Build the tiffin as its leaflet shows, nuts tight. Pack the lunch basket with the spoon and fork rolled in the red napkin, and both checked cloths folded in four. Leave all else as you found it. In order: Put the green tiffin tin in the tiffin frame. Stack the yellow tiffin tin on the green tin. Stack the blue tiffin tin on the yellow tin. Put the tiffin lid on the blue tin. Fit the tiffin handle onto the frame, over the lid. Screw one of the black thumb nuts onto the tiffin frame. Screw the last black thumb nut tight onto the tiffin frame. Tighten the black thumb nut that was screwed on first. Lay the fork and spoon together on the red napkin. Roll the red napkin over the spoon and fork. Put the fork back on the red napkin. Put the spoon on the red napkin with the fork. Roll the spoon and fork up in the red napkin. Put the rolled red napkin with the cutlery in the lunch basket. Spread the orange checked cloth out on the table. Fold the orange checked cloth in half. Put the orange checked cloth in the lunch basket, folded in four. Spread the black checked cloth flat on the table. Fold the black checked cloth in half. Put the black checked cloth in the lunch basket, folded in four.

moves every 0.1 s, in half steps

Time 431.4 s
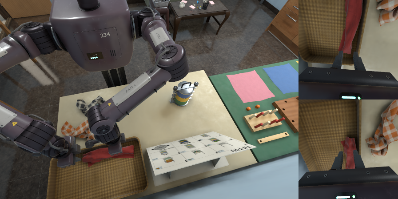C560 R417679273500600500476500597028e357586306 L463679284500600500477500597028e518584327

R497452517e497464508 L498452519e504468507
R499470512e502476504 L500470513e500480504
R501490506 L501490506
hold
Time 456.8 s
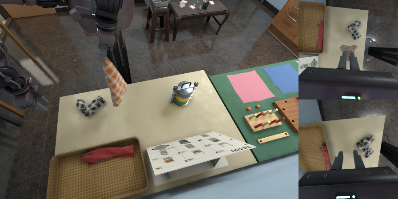C560 R387642317500600500477500597028e336556369 L454604351467594492477500597008e544542390

hold
hold
hold
hold
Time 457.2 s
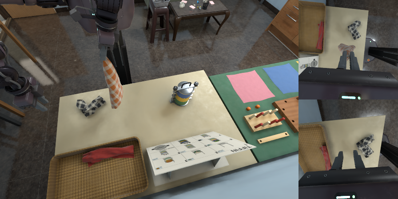C560 R387642317500600500477500597028e336556369 L454604351467594492477500597008e544542390

hold
hold
hold
hold
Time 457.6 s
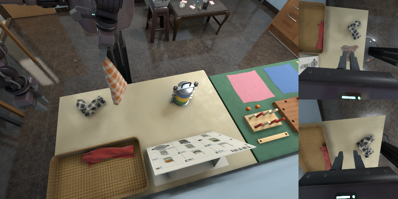C560 R387642317500600500477500597028e336556369 L454604351467594492477500597008e544542390

hold
hold
hold
hold
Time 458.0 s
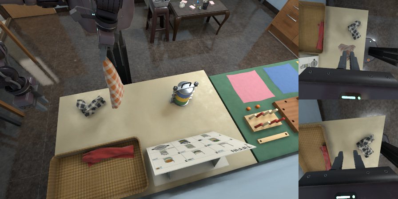C560 R387642317500600500477500597028e336556369 L454604351467594492477500597008e544542390

hold
hold
hold
hold
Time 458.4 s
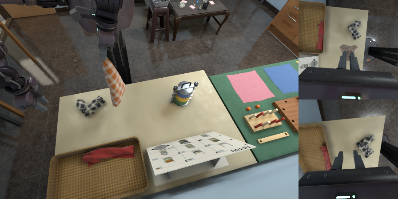C560 R387642317500600500477500597028e336556369 L454604351467594492477500597008e544542390

hold
hold
hold
hold
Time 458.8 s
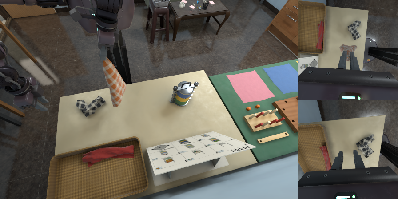C560 R387642317500600500477500597028e336556369 L454604351467594492477500597008e544542390

hold
hold
hold
hold
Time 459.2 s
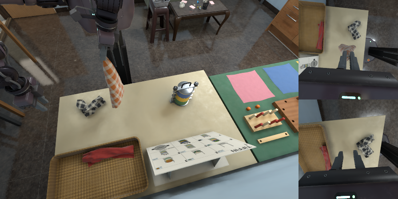C560 R387642317500600500477500597028e336556369 L454604351467594492477500597008e544542390

hold
hold
hold
hold
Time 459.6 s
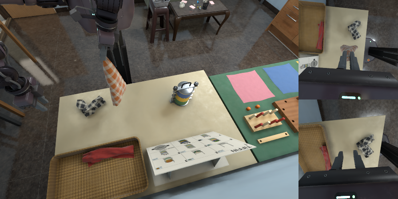C560 R387642317500600500477500597028e336556369 L454604351467594492477500597008e544542390

hold
hold
hold
hold
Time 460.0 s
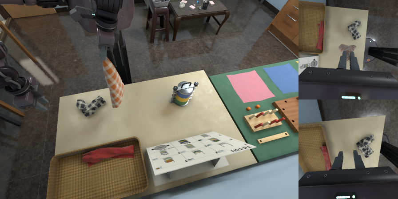C560 R387642317500600500477500597028e336556369 L454604351467594492477500597008e544542390

hold
hold
hold
hold
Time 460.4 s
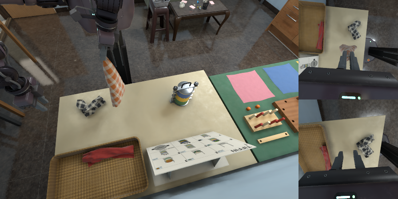C560 R387642317500600500477500597028e336556369 L454604351467594492477500597008e544542390

hold
hold
hold
hold
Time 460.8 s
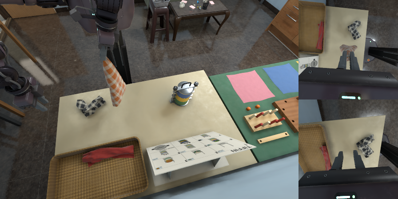C560 R387642317500600500477500597028e336556369 L454604351467594492477500597008e544542390

hold
hold
hold
hold
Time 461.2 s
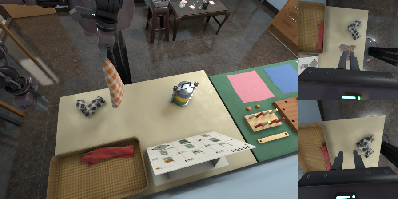C560 R387642317500600500477500597028e336556369 L454604351467594492477500597008e544542390

hold
hold
hold
hold
